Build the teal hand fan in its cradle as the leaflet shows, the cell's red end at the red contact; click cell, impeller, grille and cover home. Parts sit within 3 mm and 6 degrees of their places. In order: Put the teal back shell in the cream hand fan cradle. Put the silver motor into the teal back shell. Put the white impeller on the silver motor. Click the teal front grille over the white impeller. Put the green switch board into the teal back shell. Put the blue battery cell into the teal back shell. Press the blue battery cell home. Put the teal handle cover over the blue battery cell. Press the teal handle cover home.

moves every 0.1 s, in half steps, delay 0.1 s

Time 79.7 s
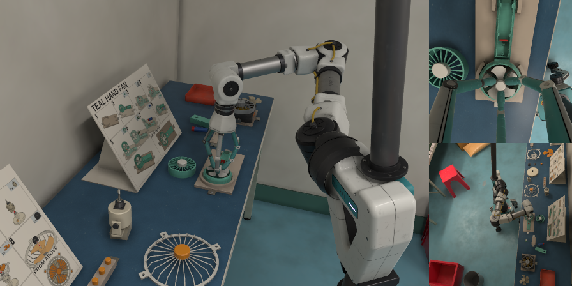C530 R518679521500600500578500437021t500482698i514508697m486509699e600591554

R501496498500502500500
R493478502500504500500i503502501
R479460507500510500500
R454446516500522500500m498501500
R431446524500532500500t500496500i503501500m496502500e439518516
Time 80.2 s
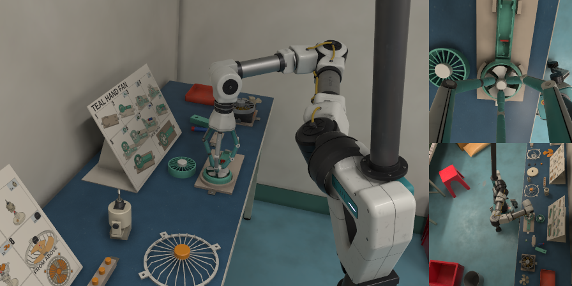C530 R516676522500600500576500435025t500481698i517510699m484510699e598591554

R410456531500542500500t500491501i506503501m492504501e419528521
R399470536500546500500i506503501
R396484537500548500500t500495501
R400498537501546502500i502501500
R417514531501540502500m499500500
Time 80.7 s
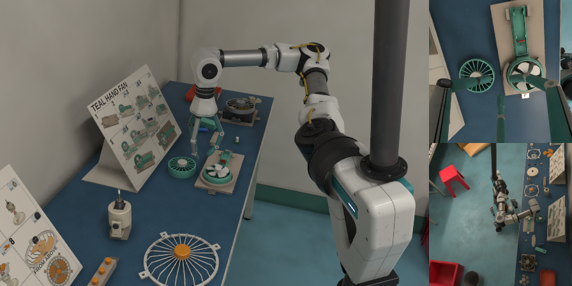C530 R501670527501600500558499418041t500473699i523513699m477514700e585596557

R436524522501530502500
R461520512502520501500
R480512505
hold
hold
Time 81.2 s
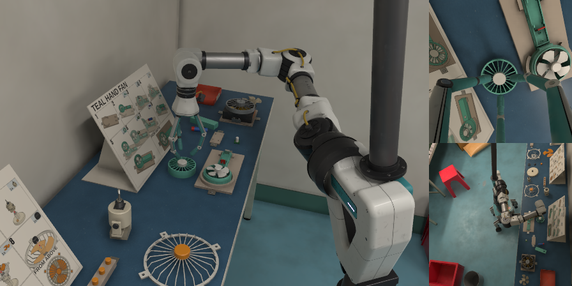C530 R488673532501600500541500409043t500472699i524514699m476514700e574601559

hold
hold
R502510499499498502500
R502522499
R502532499
R502538499
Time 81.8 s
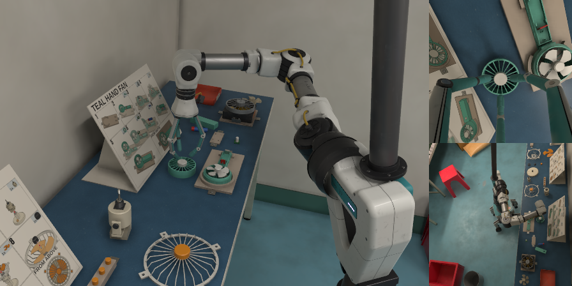C530 R488675532500600500540500409043t500472699i524514699m476514700e574601559

R502538499
R501534498
R502524499
hold
hold
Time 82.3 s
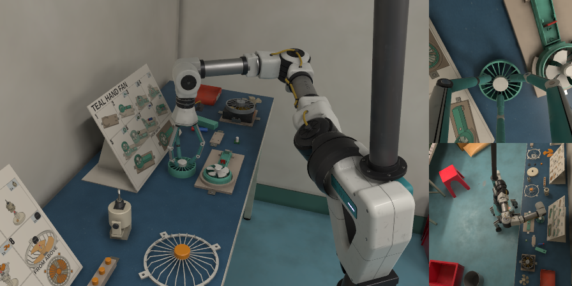C530 R488682532500600500541500409043t500472699i524514699m476514700e574601559

Rt500503500i498499500m503498500
Rt500505500i496498500m504497500
Rt500505500m505497500
Rt500505500i496498500m505497500
Rt500505500i496498500m505497500
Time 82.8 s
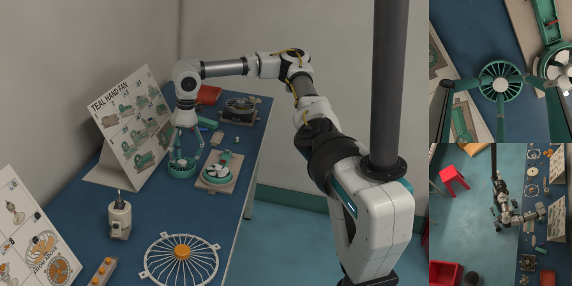C530 R488683532500600500541500409035t500477699i521512699m478512700e574601559

Rt500501500i496498500m505497500
Ri496498500m505497500
Rt500499500i501500500m505497500
Rt500501500i499499500m502499500
Rt500509497i490494496m511494496
Rt500517494i479488492m520489492
Rt500522492i473485488m527485488
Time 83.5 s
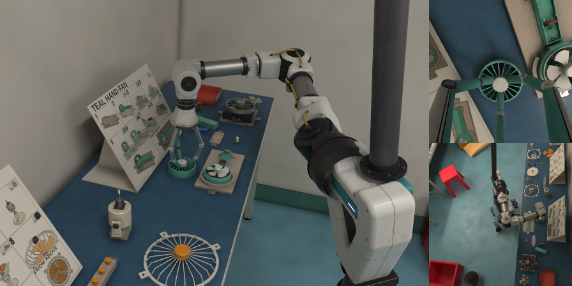C530 R488683532500600500541500409027t500479699i517510699m483510700e574601559

Ri474485489
Rm525484489
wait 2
R502478499
R507456496
R519428491e516494500
R538410484
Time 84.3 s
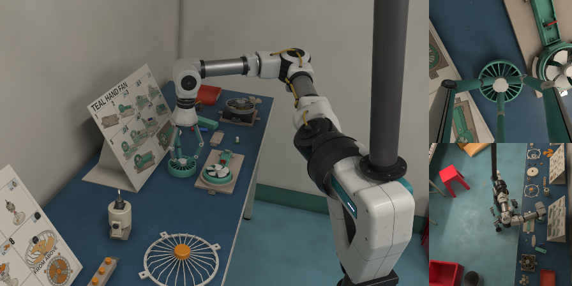C530 R488681532500600500541500409026t500481698i517510699m484510699e574601558

R563408476
R584420467500502500500
R603442460
R612466456e600460478
R612494456e598470477
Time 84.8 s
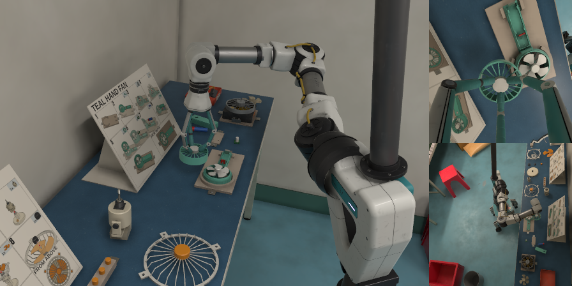C530 R499666528499600501540501408026t500481698i517510699m484510699e585595557

R601518460
R575536471
R547544480
R524534490
hold
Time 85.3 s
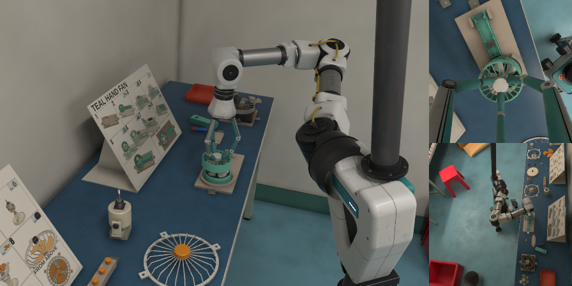C530 R517669521499600501540501408026t500481698i517510699m484510699e601590553

hold
hold
Rt500519494i474485489m525483488
hold
R503498497
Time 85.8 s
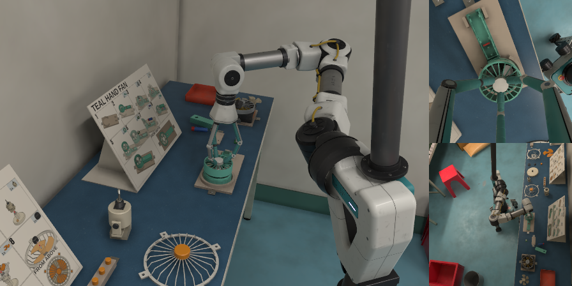C530 R518671521499600500540500408026t500481698i516510699m484510699e601590553

R503506497
R504512495500502500500
R504516495
R501516496
R501516498
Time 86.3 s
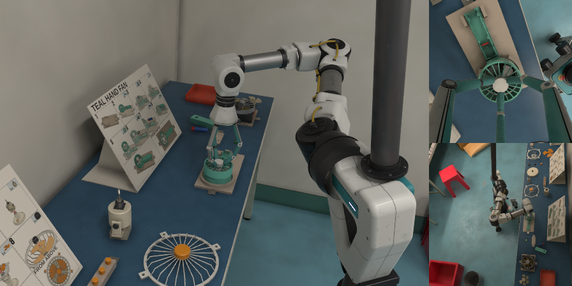C530 R518673520500600500539500408025t500481698i516510699m484510699e601590553

R501516498500500500500
R502516499
R502518499
R502524499
R502528499t500520493i475485490m526486490
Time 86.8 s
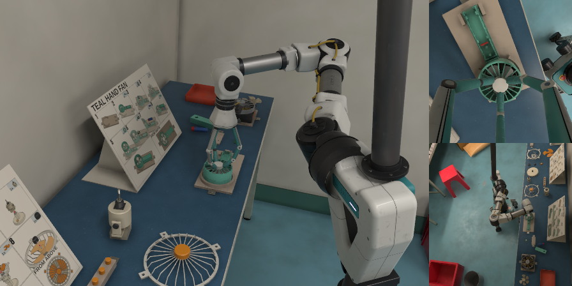C530 R518675520499600500539500408025t500480698i516510698m484509698e601590553

hold
hold
R500518500
R500510500
R500504500
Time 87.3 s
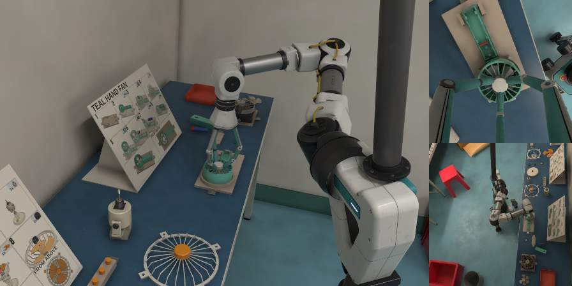C530 R518676520499600500539500408025t500480698i516509698m484509698e600590553

R500500500
hold
R502500499
hold
hold
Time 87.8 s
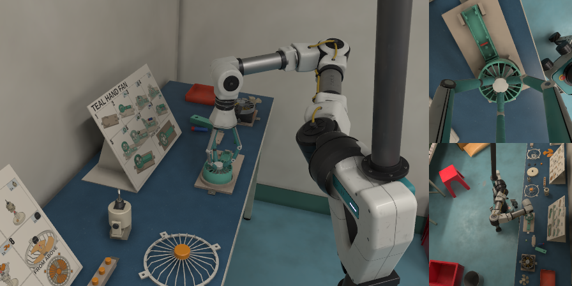C530 R518675520500600500539500408025t500480698i516510698m484509698e600590553

Rt500510498i487492496m513492496
Rt500501500i500500501m501500500
Rt500499500i501501500m499501500
Rt500499500i501501500m499501500
Rt500498500i502501500m498501500
Rt500498499i502501500
Rt500497499i503502500m497502500
Ri503502500m497502500
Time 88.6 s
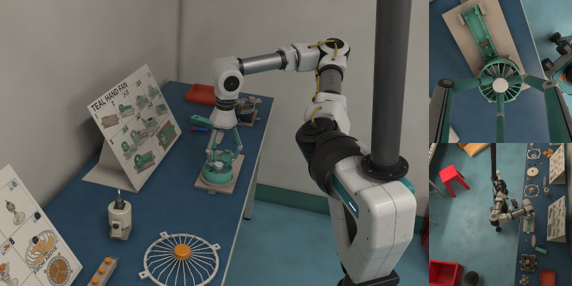C530 R518675520500600500539500408031t500476698i519511698m482510698e600590553

Rt500500501i503502501m496502501
Ri503502501m496502501
R502490499i504502501e499508502
R502472501t500501500m497502501
R507458512500502500500i502501501
R513448535500504500500t500499500m499501500
R522452564500508500500t500503501i497498501m503498501
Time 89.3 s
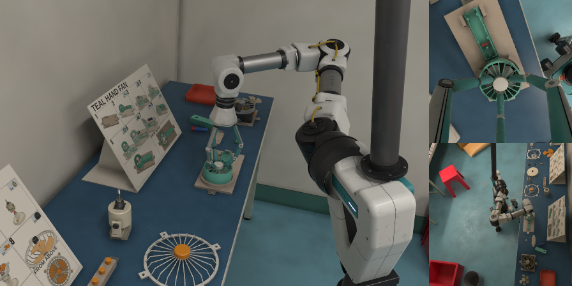C530 R518673521500600500539500408038t500476698i523513699m478513699e601590553

R529462591500510500500
R535470612500512500500i496498500e563496476
R541478621500514500500m502499499e558502477
R541486628500514500500t500509497i488493496m512493496e549504480
R541492630502514501500t500502500i498499500m502499500e540504484
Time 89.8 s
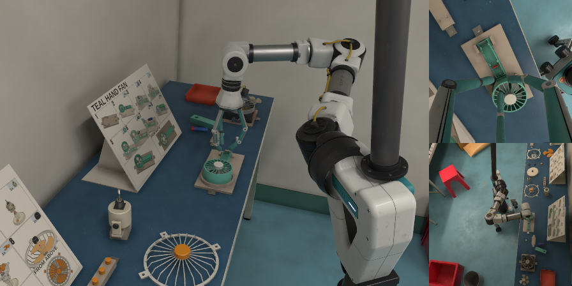C530 R524666540500600499532499405030t500479699i519511699m482511699e614588548

R541498630502514501500t500506499i493496498m507496498e528506489
R543504630502516499500t500496502i504502502m496502502e521508493
R543510628502516499500e513510497
R541516628502514499500e506512502
R540522623502514501500e498516506
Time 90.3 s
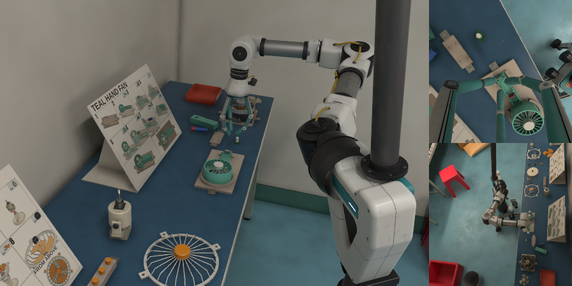C530 R530666563500600499523499403022t500482699i515509699m485509699e619589546

R539532619502514501500e493522510
R534542603502512501500
R526550578
R518544549502506501500
R511530526
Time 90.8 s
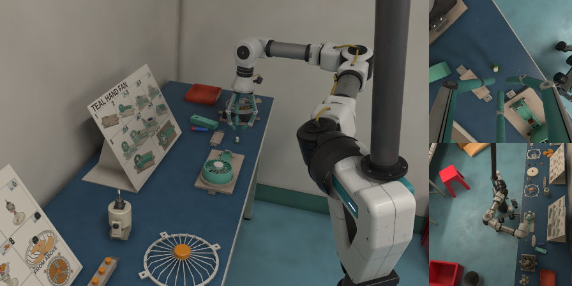C530 R537673585500600499515499401025t500481700i516509699m484509700e619592547

R506514510
hold
hold
hold
hold
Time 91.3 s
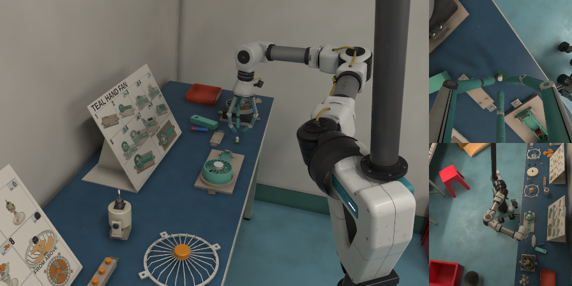C530 R538677588500600500514500401025t500481700i516509699m484509700e619593547

R501496498502508501500
R501498498502518499500
R501502498502528499500
R501506498500534500500
R501514498500532500500
R502522499500528500500
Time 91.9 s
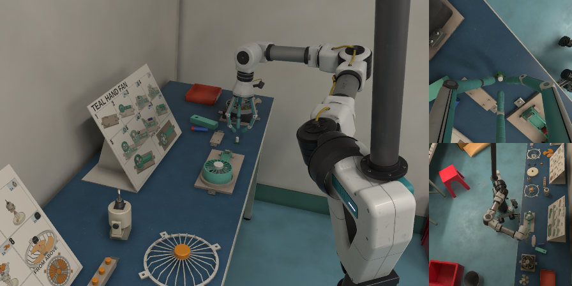C530 R538678588500600501499501400025t500481700i516509699m484509700e618592547

R502528499500518500500e491516510
R501532498
R501534498
R502532499
R502522499
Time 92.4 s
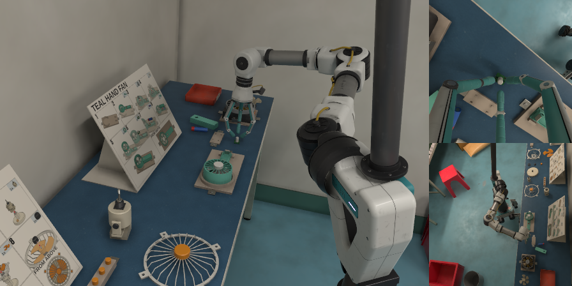C530 R538683588500600500489500401025t500481700i516509699m484509700e617594548

R502512499
hold
Rt500503500i498499500m502499500
Rt500506500i496498500m504498500
hold
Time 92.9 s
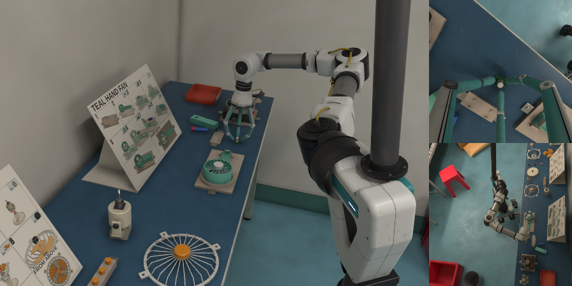C530 R538686588500600500489501401024t500481700i516509699m484509700e617594549

Rt500506500i496498500m504497500
Rt500506500i496498500m504497500
Rt500506500i496498500m504498500
Rt500502500i496497500m505498500
Rt500504498i496497498m505498498
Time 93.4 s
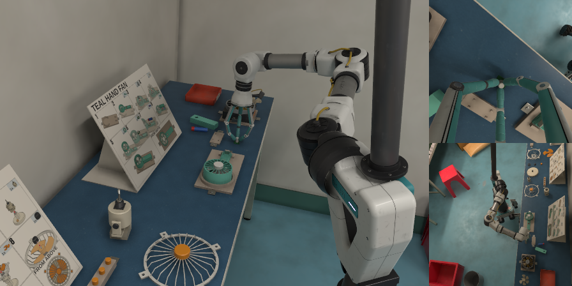C530 R538686588500600501489501401010t500490700i511507700m490506700e617594549

Rt500508497i491494496m510494496
Rt500509496i489494495m511494495
Rm510494496
hold
Rt500507498
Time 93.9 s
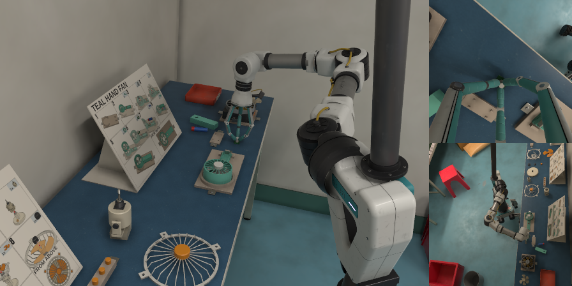C530 R538686588500600501489501401007t500492699i510506699m491505700e617594549

hold
hold
R500476494
R498456485
R489438457500502500500e504486495
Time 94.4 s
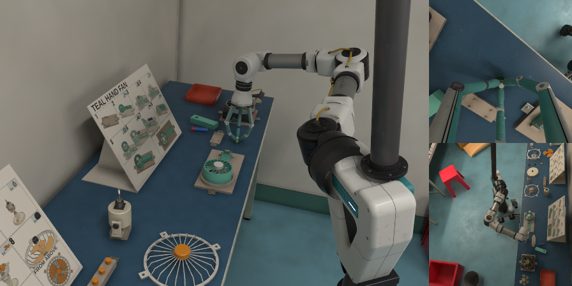C530 R538686588500600500489501401007t500492699i510506699m491505700e617594549

R483434429500504500500
R472442401500506500500
R468452385500506500500
R465466374500506500500e490484497
R464476369498508499500
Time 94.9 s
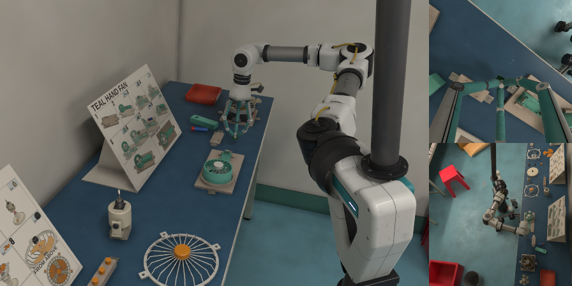C530 R534675575500600501487501401007t500492699i510506699m491505700e618589546

R462486367498508501500
R460494368498508501500
R463504371e462498516
R467512381498506499500e455504521
R474524406
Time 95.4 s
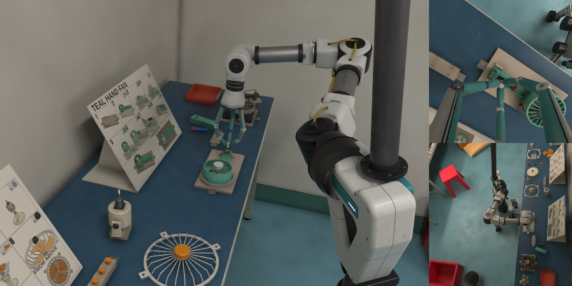C530 R526673551500600501482501402007t500492699i510506699m491505700e615586547

R483530435m511495496
R492524462499502502500
hold
R500504492
hold
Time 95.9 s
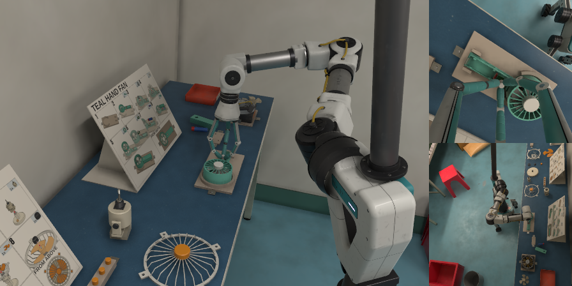C530 R522678538500600501480501402007t500492699i510506699m491505700e609587549

hold
hold
R502502499
R502508501498498499500
R502512501
R502514501
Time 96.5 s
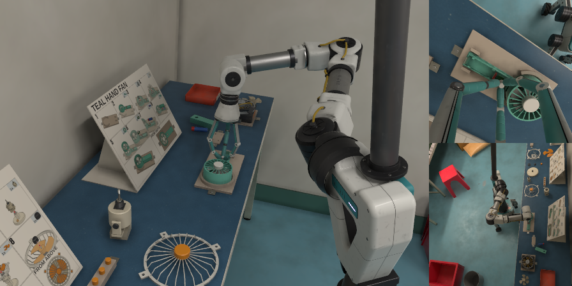C530 R522679538500600500480500402007t500492699i510506699m491505700e609587549

R502514499
R502514499
R502510499
R502506499
hold
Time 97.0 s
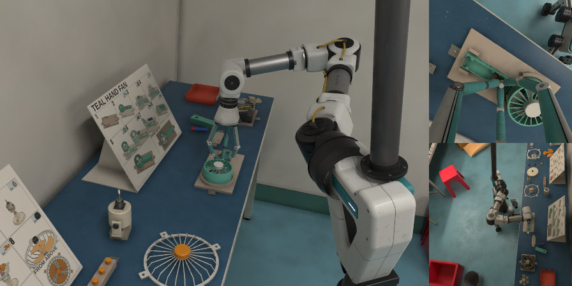C530 R522682538500600500481500402007t500492699i510506699m491505700e609588550

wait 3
Rt500505499i492495497m508496497
Rt500502499i497498499m503499499
Rt500499500i501500500m499500500
Rt500499500i501501500m499501500
Rt500498500i502501500m498501500
Rt500498500i502501500m498501500
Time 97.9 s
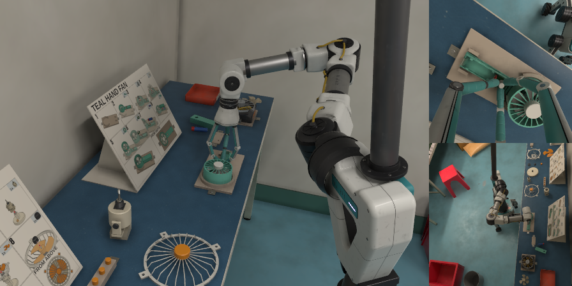C530 R522682538500600500481500402010t500490699i511507700m490506700e609588550

Rt500496500i502501500m498501500
Ri501501500
Rt500497500i499500500
Rt500498500
R502494499t500498500
R502478501
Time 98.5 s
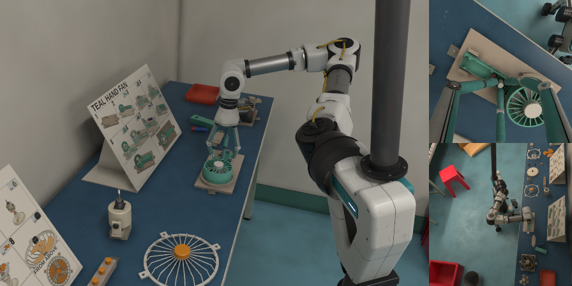C530 R522682538500600500481500402015t500487699i512508700m487507700e609588550

R498462508
R490454535500498500500e499504502
R480460565500496500500t500497501i503501500m497502500e490510507
R469470595500494500500t500491501i508504500m492505500e477518514
R463478616500492500500t500490500i510505500m491505500
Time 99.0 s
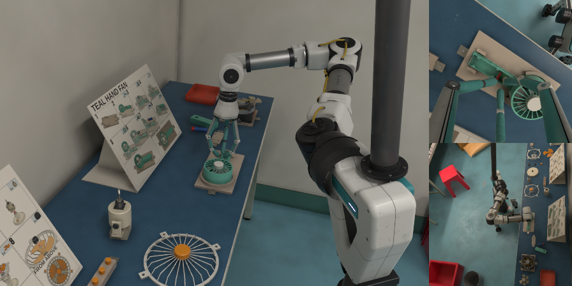C530 R520676544500600500482500402019t500484700i513508700m486508700e608588550

R460484628502492501500
R460490634502490501500
R459494638502490501500e444528524
R457498638502490501500e437534526
R457500638502490501500e428538526
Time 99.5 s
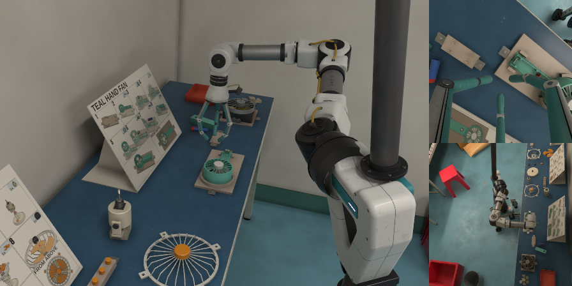C530 R513674566500600499487499401038t500475699i522513700m478513700e601591553

R458504636502490501500e423538524
R458510634502492501500e415542522
R460516628504492501500e414546519
R468524607504492501500
R477528581
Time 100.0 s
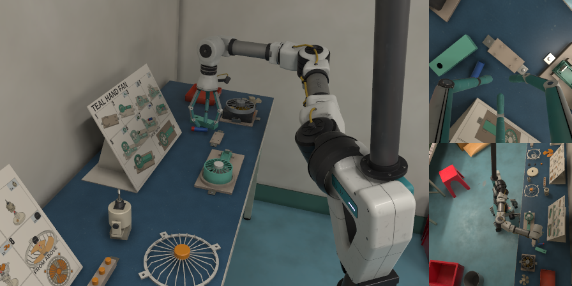C530 R504676593500600499493499400038t500475699i522513700m478513700e587598558

R488522551
hold
hold
hold
hold
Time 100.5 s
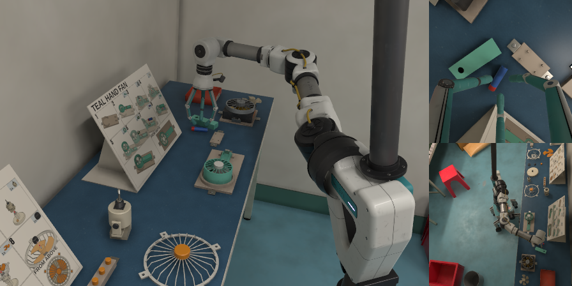C530 R501680604500600500496500400038t500475699i522513700m478513700e580602559

hold
R499508498
R496522499
R496534499
R498538499
R501536498
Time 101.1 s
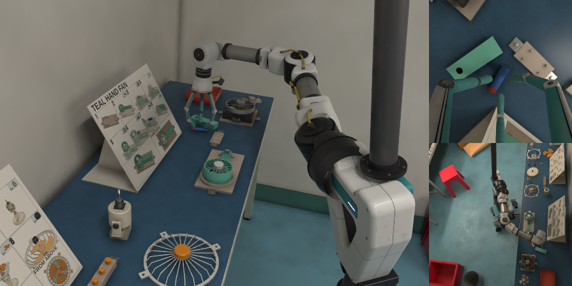C530 R500683604500600500496500400038t500475699i522513700m478513700e579603559

R502534499
R502524499
hold
hold
Rt500502500i497498500m503498500
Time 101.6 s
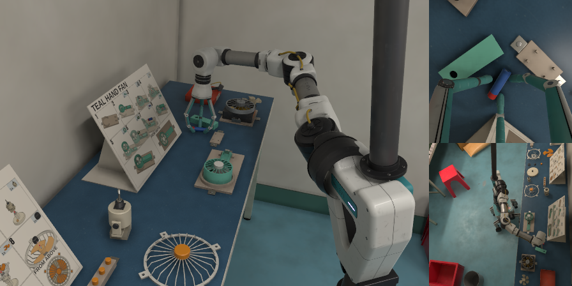C530 R500689604500600500496500400038t500475699i522513700m478512700e579604559

Rt500504500i496497500m505498500
Rt500504500i496497500m505498500
Rt500504500i496498500m505497500
Rt500504500i495498500m505497500
Rt500504500i495498500m505497500
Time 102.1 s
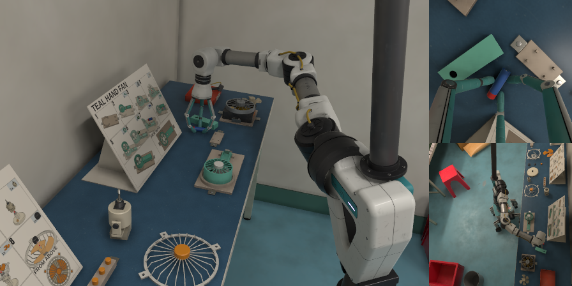C530 R500689604500600500496500400027t500480699i517510700m483510700e579604559

Rt500499500i495497500m505497500
Rt500499500i495497500m505497500
Ri495496500m506496500
Ri495496500m505497500
Ri495496499m506496499
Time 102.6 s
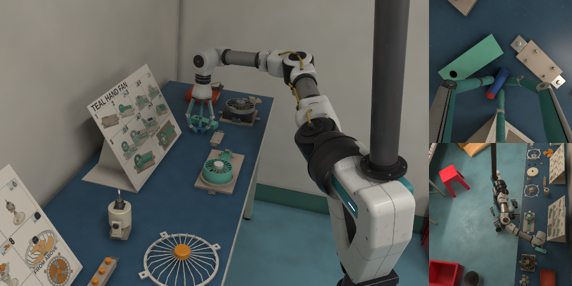C530 R500689604500600500496500400019t500479700i511507700m488507700e579604559

Ri494496499m506496499
Ri494496499m502499499
hold
Rt500503499i499498499m502498499
Rt500507498i494495497m508495497
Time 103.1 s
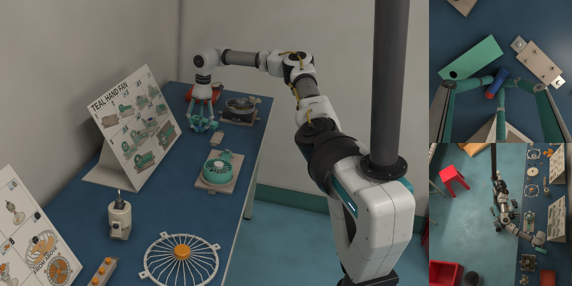C530 R501689604500600500496500400014t500477700i506505700m492506700e579604559

Rt500511497i489492495m513492495
Rt500513496i486490493m513491494
Ri487491494m512491494
hold
hold
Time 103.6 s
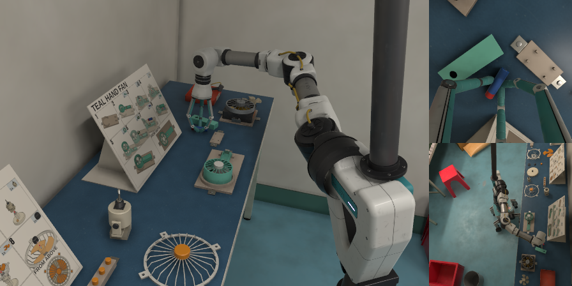C530 R500689604500600500496500400009t500479699i504504699m495504699e579604559

R505476491500498500500
R509456482500490500500
R522440458500472500500
R533434432499452502500e554474492
R546442409500434500500e572472489
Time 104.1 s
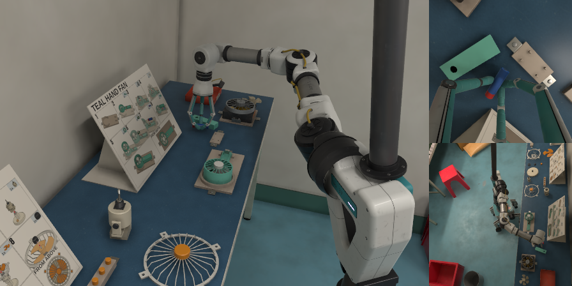C530 R502684601500600500504500400009t500479699i504504699m495504699e581602559

R552454394500424500500e579474485
R556466387500420500500e578476482
R559476384498418499500e576480482
R559484384498416499500e572486481
R559488384498416499500e567492481
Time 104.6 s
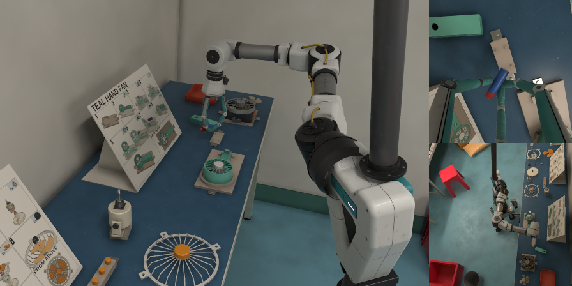C530 R511676581500600501552501414009t500479699i504504699m495504699e597595555

R558494383498416499500e564496480
R557498385498416499500e559500481
R556506387499418498500e555504482
R554512395499424498500
R542524416498440499500
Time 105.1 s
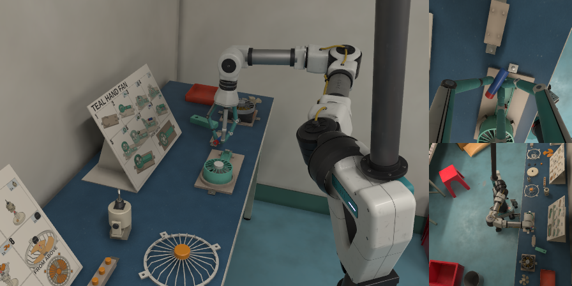C530 R522676559500600501589501455009t500479699i504504699m495504699e611593551

R531530440498456499500
R518526466
hold
Ri489490495
hold
